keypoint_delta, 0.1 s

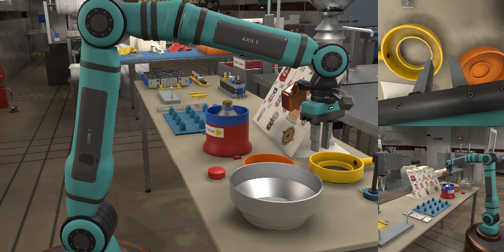R 333 353 927, 0 100 0, -87 0 -49, 28. Camera 445, -1 30 95, 100 3 0

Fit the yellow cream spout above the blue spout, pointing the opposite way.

R500528500
